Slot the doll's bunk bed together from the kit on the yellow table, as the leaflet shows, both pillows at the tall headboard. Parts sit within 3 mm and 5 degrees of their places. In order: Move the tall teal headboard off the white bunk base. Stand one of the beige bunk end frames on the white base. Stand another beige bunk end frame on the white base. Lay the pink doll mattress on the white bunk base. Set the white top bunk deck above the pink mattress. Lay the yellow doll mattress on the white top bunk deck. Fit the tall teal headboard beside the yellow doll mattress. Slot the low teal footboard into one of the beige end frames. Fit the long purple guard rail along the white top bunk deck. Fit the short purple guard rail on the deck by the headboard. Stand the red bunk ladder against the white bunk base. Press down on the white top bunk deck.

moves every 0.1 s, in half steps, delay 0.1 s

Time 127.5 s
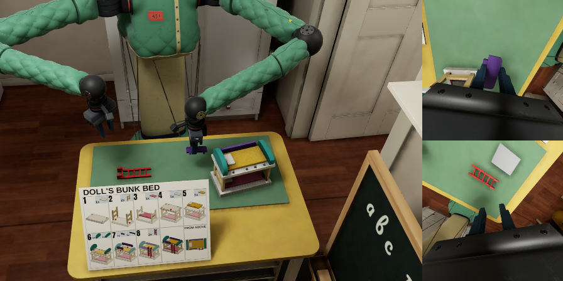C545 R422779532510599503436509424030e301719585 L499805541495600499483500598027e604715605

R610470512507518479500 L518382498501452522500e542472541
R607470512509520479500e556504450 L522394499501446526500
R607470512511520478500 L524410497504444528500
R608468510511522478500 L524422497506442529500
R610472512513522476500 L524436497510442531500
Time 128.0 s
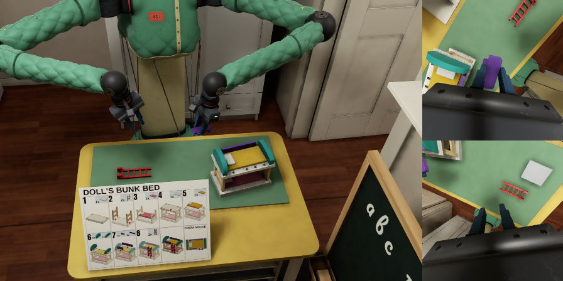C545 R451771535529595508427528438030e314719573 L504778540475597494441490580027e617707618

R610472512515520476500 L524446497512444533500
R607474512517520478500e559518460 L524458497514446532500
R611474514517522478500e563518459 L526464497518444532500
R609478514517520478500e567522461 L528472496520448532500
R611482514519520477500e568532463 L530484496523448533500
